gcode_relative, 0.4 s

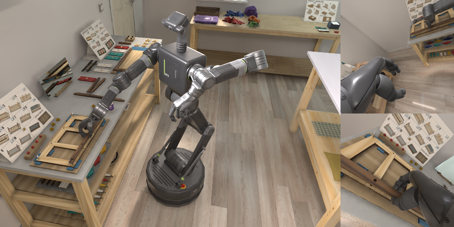R 646 -85 64, 2 0 -100, 64 -77 1, 17, tips 15 32 124, 23 63 125, 6 63 125, -10 36 61, -21 39 53. L 333 396 361, 0 -1 -100, -95 30 0, 46, tips 15 -16 124, 24 -77 125, 6 -77 125, -10 -40 66, -22 -39 60. Base. Camera 967 1093 1119, -50 -61 -62, -78 63 1

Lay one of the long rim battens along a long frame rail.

T1 G91 G1 X0.1 Y-0.5 Z-1.6 A0.0 B0.0 C0.0 S1.9
T2 G91 G1 X0.0 Y0.0 Z0.0 A0.0 B0.0 C0.0 S46.0
